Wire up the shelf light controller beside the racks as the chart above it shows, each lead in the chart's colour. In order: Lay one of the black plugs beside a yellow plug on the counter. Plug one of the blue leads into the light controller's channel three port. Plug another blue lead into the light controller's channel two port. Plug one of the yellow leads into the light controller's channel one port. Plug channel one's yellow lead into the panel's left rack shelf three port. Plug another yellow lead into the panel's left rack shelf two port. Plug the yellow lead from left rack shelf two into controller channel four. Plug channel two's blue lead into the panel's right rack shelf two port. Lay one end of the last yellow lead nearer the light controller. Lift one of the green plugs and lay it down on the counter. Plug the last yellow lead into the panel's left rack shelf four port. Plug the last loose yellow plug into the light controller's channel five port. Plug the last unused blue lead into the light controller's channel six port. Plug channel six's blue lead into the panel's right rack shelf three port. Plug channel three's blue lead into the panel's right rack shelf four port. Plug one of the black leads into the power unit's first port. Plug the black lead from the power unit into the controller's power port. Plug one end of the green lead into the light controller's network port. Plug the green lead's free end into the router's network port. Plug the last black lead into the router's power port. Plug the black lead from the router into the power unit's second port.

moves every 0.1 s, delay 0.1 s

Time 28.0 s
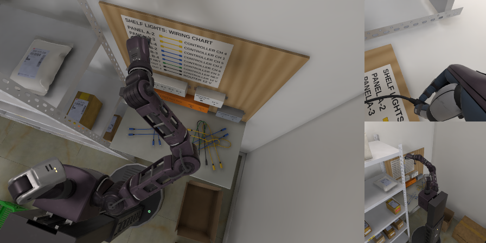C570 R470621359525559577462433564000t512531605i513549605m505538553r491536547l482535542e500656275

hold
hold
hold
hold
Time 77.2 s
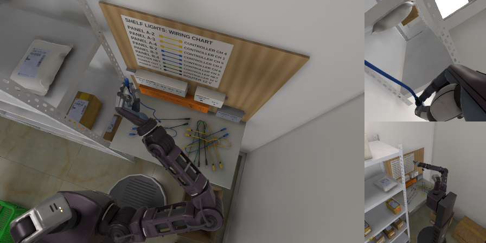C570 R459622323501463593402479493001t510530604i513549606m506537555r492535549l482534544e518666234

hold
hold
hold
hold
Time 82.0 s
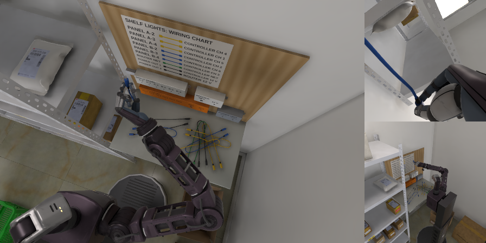C570 R459622323501463593402479493001t511530605i513549606m506537555r492535549l482534544e518666234

hold
hold
hold
hold
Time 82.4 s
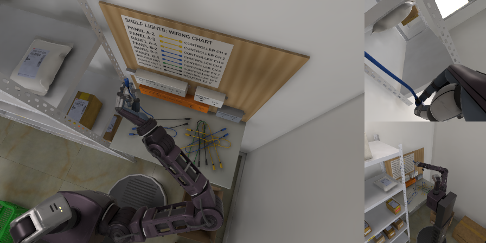C570 R459622323501463593402479493001t511530605i513549606m506537555r492535549l482534544e518666234

hold
hold
hold
hold
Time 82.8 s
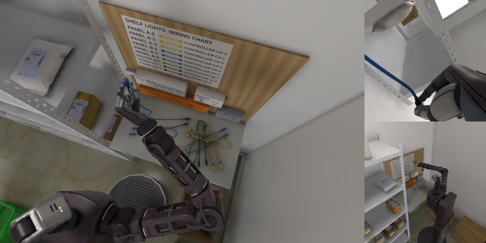C570 R459622323501463593402479493001t511530605i513549606m506537555r492535549l482534544e518666234

hold
hold
hold
Rt500509497i501492498
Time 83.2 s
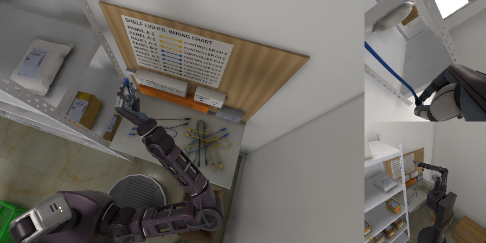C570 R459622323501463593402479493001t511530605i513549606m506537555r492535549l482534544e518666234

hold
hold
hold
hold
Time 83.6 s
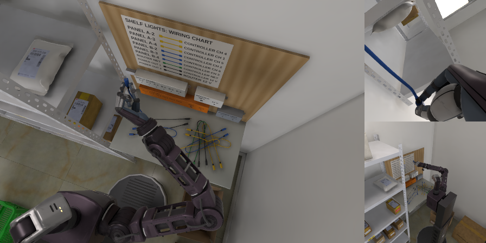C570 R459622323501463593402479493001t510530604i513550606m506537555r492535549l482534544e518666234

hold
hold
hold
hold
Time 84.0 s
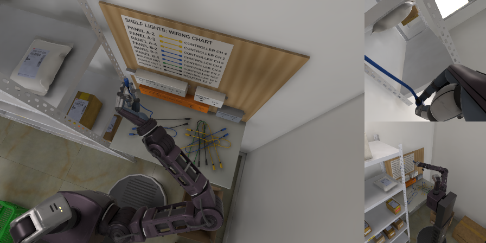C570 R459622323501463593402479493001t510530604i513550606m506537555r492535549l482534544e518666234

hold
hold
hold
hold
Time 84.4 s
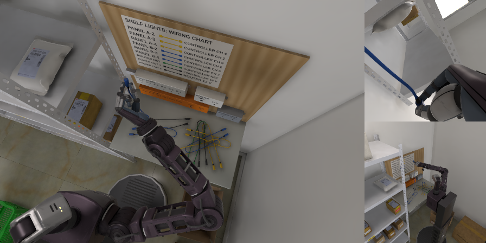C570 R459622323501463593402479493001t510530604i513550606m506537555r492535549l482534544e518666234

hold
hold
hold
hold
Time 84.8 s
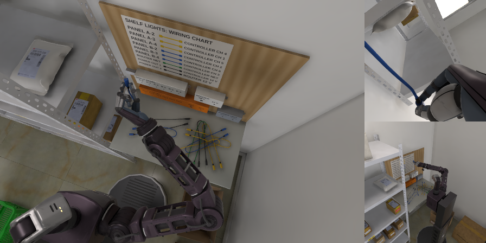C570 R459622323501463593402479493001t510530604i513550606m506537555r492535549l482534544e518666234

hold
hold
hold
hold
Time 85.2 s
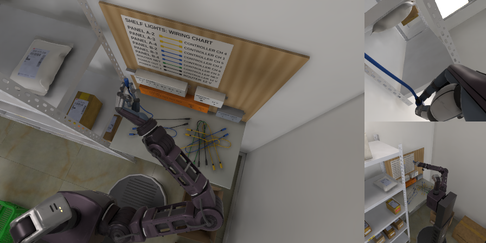C570 R459622323501463593402479493001t510530604i513550606m506537555r492535549l482534544e518666234

hold
hold
hold
hold
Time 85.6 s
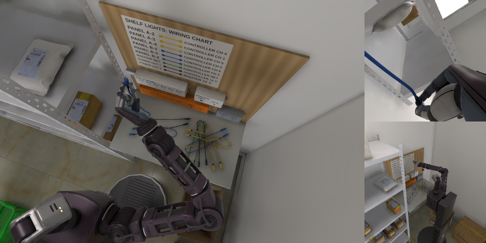C570 R459622323501463593402479493001t510530604i513550606m506537555r492535549l482534544e518666234

hold
hold
Rt502508498i501491497
hold
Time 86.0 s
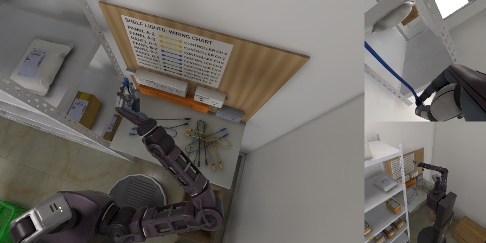C570 R459622323501463593402479493001t510530604i513550606m506537555r492535549l482534544e518666234

hold
hold
hold
hold
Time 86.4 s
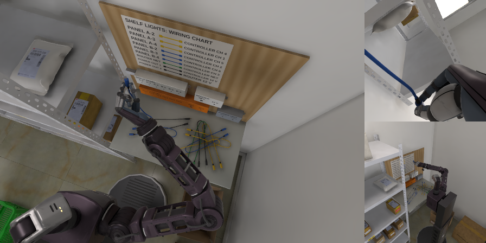C570 R459622323501463593402479493001t511530605i513549606m506537555r492535549l482534544e518666234

hold
hold
hold
hold
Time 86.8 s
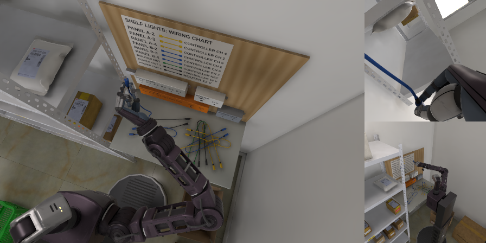C570 R459622323501463593402479493001t511530605i513549606m506537555r492535549l482534544e518666234

hold
hold
hold
hold
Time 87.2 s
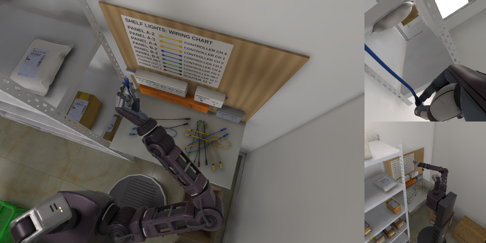C570 R459622323501463593402479493001t511530605i513549606m506537555r492535549l482534544e518666234

hold
hold
hold
hold
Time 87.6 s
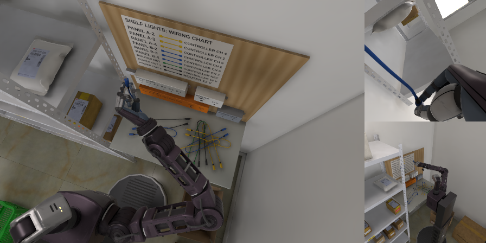C570 R459622323501463593402479493001t511530605i513549606m506537555r492535549l482534544e518666234

hold
hold
hold
hold
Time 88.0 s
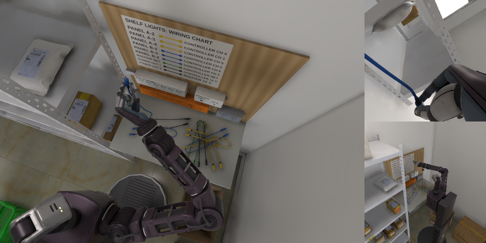C570 R459622323501463593402479493001t511530605i513549606m506537555r492535549l482534544e518666234

hold
hold
hold
hold
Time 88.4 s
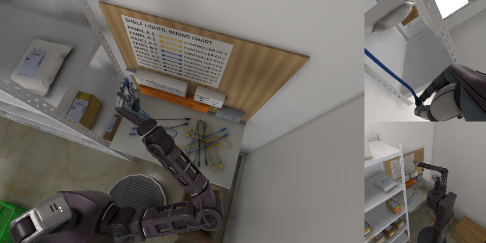C570 R459622323501463593402479493001t511530605i513549606m506537555r492535549l482534544e518666234

hold
hold
hold
hold
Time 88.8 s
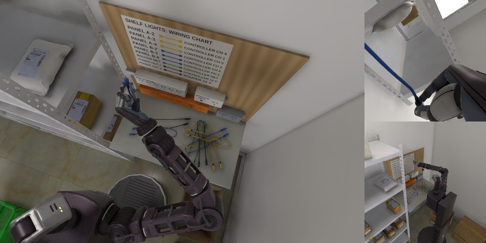C570 R459622323501463593402479493001t511530605i513549606m506537555r492535549l482534544e518666234

hold
hold
hold
hold
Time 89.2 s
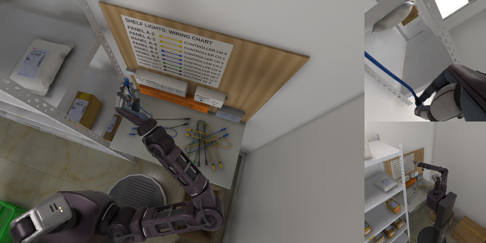C570 R459622323501463593402479493001t511530605i513549606m506537555r492535549l482534544e518666234

hold
hold
hold
Rt500509497
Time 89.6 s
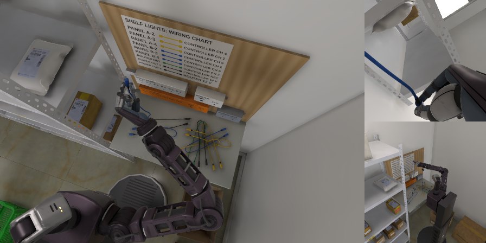C570 R459622323501463593402479493001t511530605i513549606m506537555r492535549l482534544e518666234

hold
hold
hold
hold
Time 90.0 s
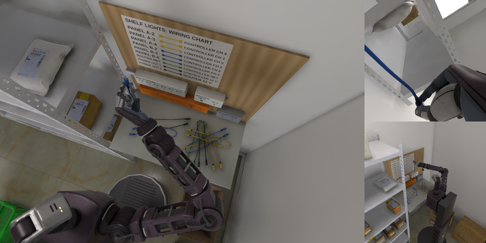C570 R459622323501463593402479493001t510530605i513549606m506537555r492535549l482534544e518666234

hold
hold
hold
hold
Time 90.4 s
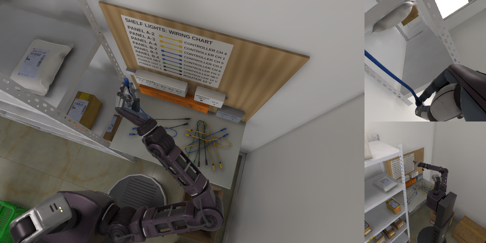C570 R459622323501463593402479493001t510530605i513549606m506537555r492535549l482534544e518666234

hold
hold
hold
hold
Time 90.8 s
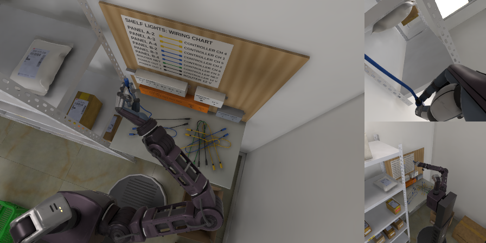C570 R459622323501463593402479493001t510530605i513549606m506537555r492535549l482534544e518666234

hold
hold
hold
hold
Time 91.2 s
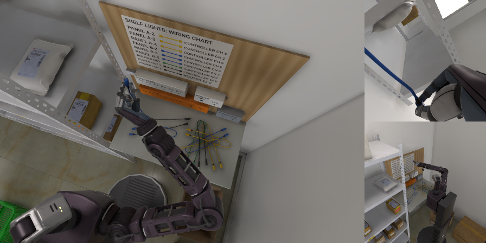C570 R459622323501463593402479493001t510530605i513549606m506537555r492535549l482534544e518666234

hold
hold
hold
Rt502509497
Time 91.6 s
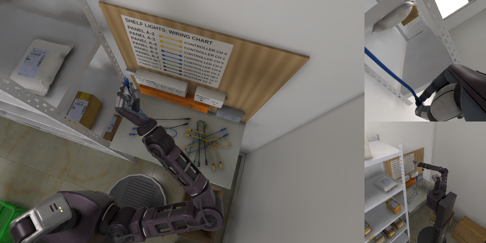C570 R459622323501463593402479493001t510530605i513549606m506537555r492535549l482534544e518666234

hold
hold
hold
hold
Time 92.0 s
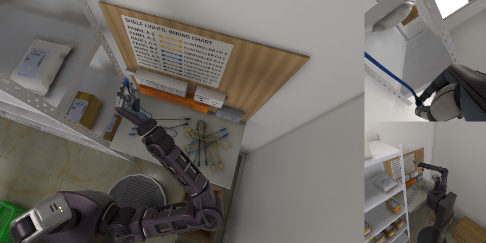C570 R459622323501463593402479493001t510530604i513549606m506537555r492535549l482534544e518666234

hold
hold
hold
hold
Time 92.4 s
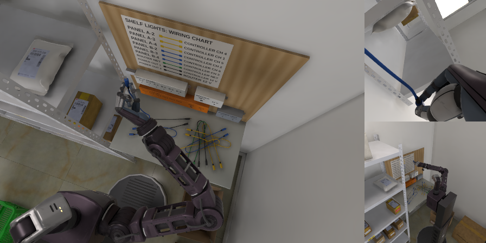C570 R459622323501463593402479493001t510530604i513549606m506537555r492535549l482534544e518666234

hold
hold
hold
hold
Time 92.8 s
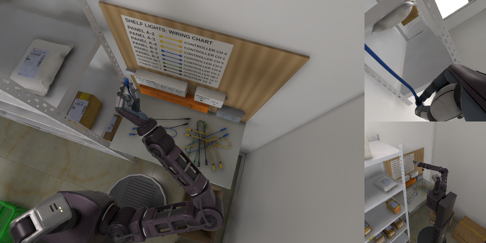C570 R459622323501463593402479493001t510530604i513549606m506537555r492535549l482534544e518666234

hold
hold
hold
hold
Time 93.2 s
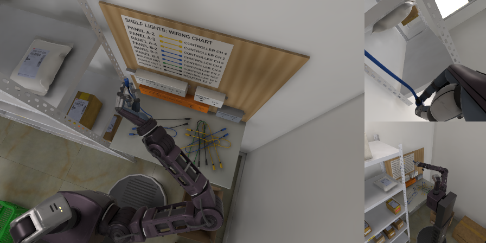C570 R459622323501463593402479493001t510530604i513549606m506537555r492535549l482534544e518666234

hold
hold
hold
hold
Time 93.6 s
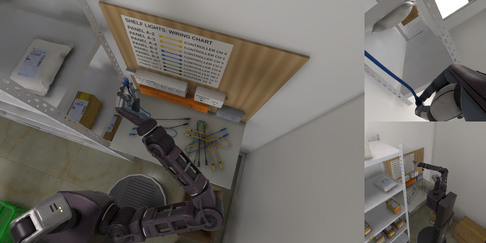C570 R459622323501463593402479493001t510530604i513549606m506537555r492535549l482534544e518666234

hold
hold
hold
hold
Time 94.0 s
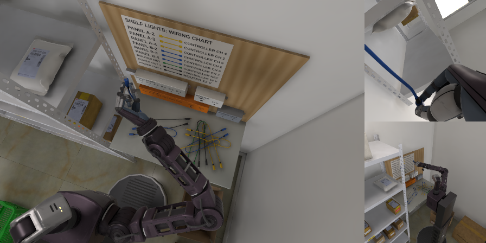C570 R459622323501463593402479493001t510530604i513549606m506537555r492535549l482534544e518666234

hold
hold
hold
hold
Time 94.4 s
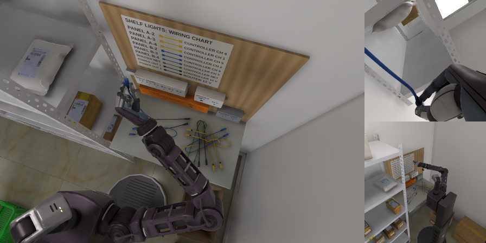C570 R459622323501463593402479493001t510530604i513549606m506537555r492535549l482534544e518666234

hold
hold
hold
hold
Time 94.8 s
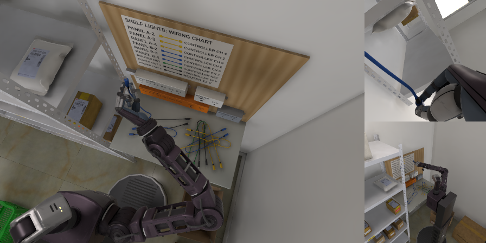C570 R459622323501463593402479493001t510530604i513549606m506537555r492535549l482534544e518666234

hold
hold
hold
hold
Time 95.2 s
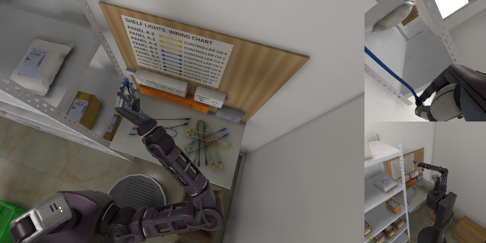C570 R459622323501463593402479493001t510530604i513549606m506537555r492535549l482534544e518666234

hold
hold
hold
hold
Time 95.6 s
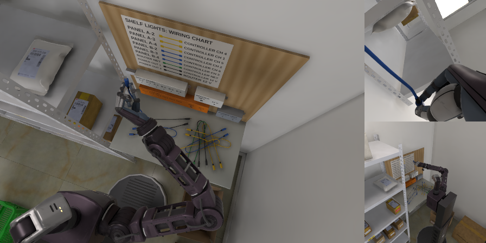C570 R459622323501463593402479493001t510530604i513549606m506537555r492535549l482534544e518666234

hold
hold
hold
hold
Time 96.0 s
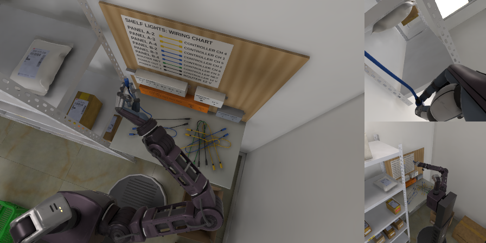C570 R459622323501463593402479493001t510530604i513549606m506537555r492535549l482534544e518666234

hold
hold
hold
hold
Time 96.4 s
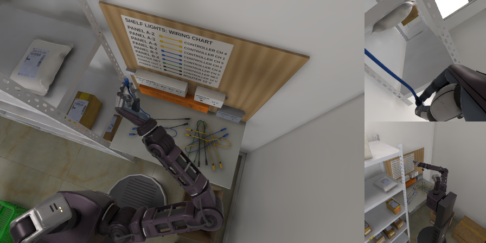C570 R459622323501463593402479493001t510530604i513549606m506537555r492535549l482534544e518666234

hold
hold
hold
hold
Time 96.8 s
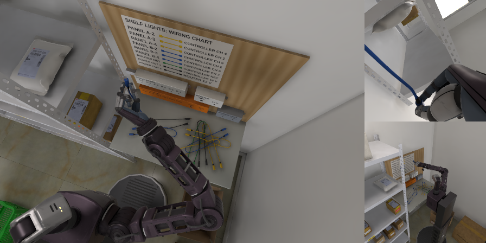C570 R459622323501463593402479493001t510530604i513549606m506537555r492535549l482534544e518666234

hold
hold
hold
hold
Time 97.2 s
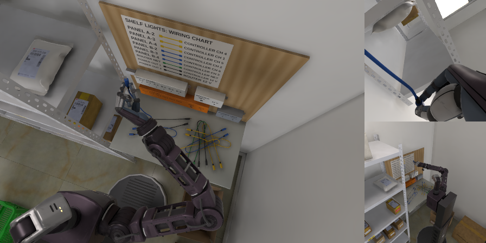C570 R459622323501463593402479493001t510530604i513549606m506537555r492535549l482534544e518666234

hold
hold
hold
hold
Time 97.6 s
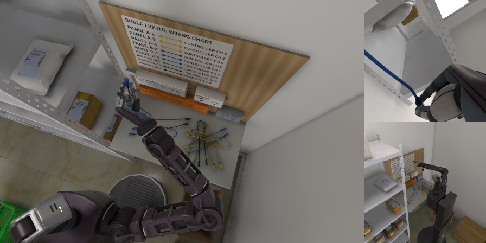C570 R459622323501463593402479493001t510530604i513549606m506537555r492535549l482534544e518666234

hold
hold
hold
hold
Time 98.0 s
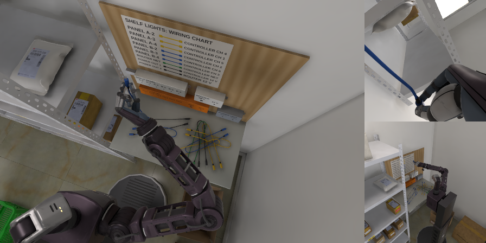C570 R459622323501463593402479493001t510530604i513549606m506537555r492535549l482534544e518666234

hold
hold
hold
hold
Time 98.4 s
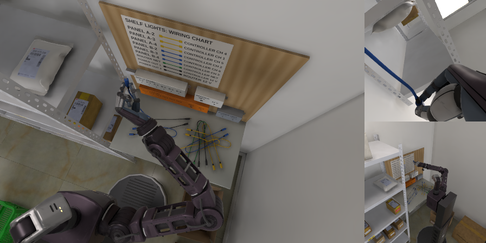C570 R459622323501463593402479493001t510530604i513549606m506537555r492535549l482534544e518666234

hold
hold
hold
hold
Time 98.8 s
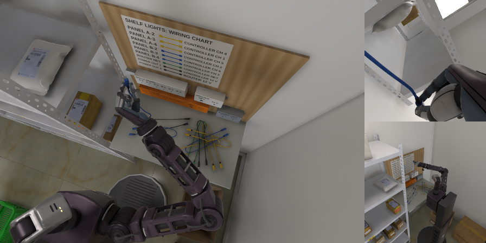C570 R459622323501463593402479493001t510530604i513549606m506537555r492535549l482534544e518666234

hold
hold
hold
hold
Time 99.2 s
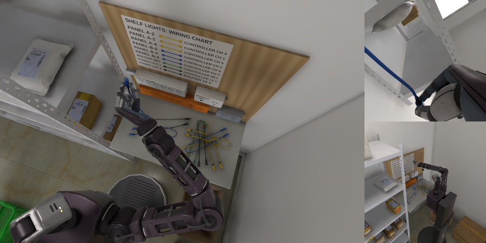C570 R459622323501463593402479493001t510530604i513549606m506537555r492535549l482534544e518666234

Rt502508498
hold
hold
hold
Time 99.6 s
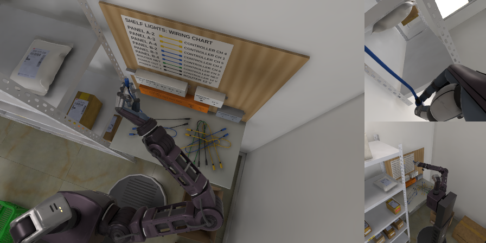C570 R459622323501463593402479493001t511530605i513549606m506537555r492535549l482534544e518666234

hold
hold
hold
hold
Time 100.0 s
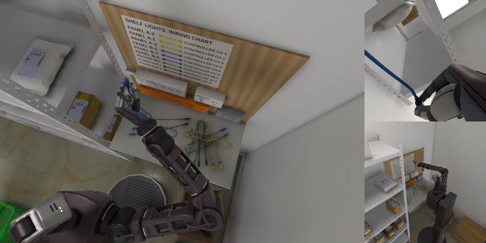C570 R459622323501463593402479493001t511530605i513549606m506537555r492535549l482534544e518666234

hold
hold
hold
hold
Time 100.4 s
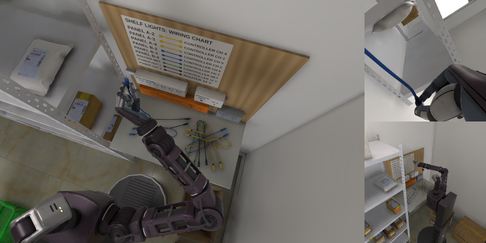C570 R459622323501463593402479493001t511530605i513549606m506537555r492535549l482534544e518666234

hold
hold
hold
hold
